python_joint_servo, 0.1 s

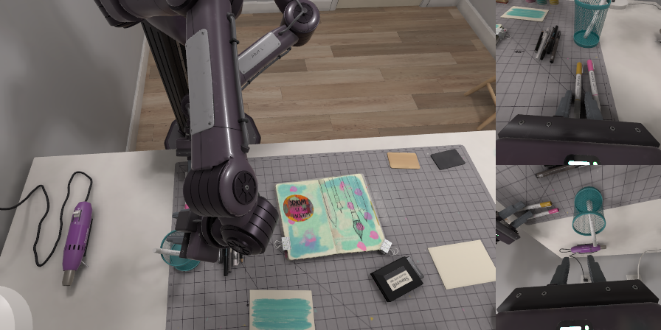R joints 116 -3 132 68 47 82 -24, 466 -477 198, -62 -31 -72, 54 -84 -10, 34. L joints 66 -18 -107 81 -26 -52 -72, 346 -337 17, 49 -58 -65, -76 -65 0, 25. Torso joints 634. Camera 656 -494 718, -30 36 -88, 76 65 1
right.servo_j([2.020, -0.044, 2.303, 1.183, 0.816, 1.437, -0.416])
right.gripper.move(0.034)
left.servo_j([1.147, -0.322, -1.873, 1.411, -0.456, -0.901, -1.257])
left.gripper.move(0.025)
torso.move(0.634)

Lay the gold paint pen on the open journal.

right.servo_j([2.020, -0.043, 2.304, 1.182, 0.816, 1.438, -0.416])
left.servo_j([1.147, -0.320, -1.875, 1.410, -0.455, -0.898, -1.257])
left.gripper.move(0.000)
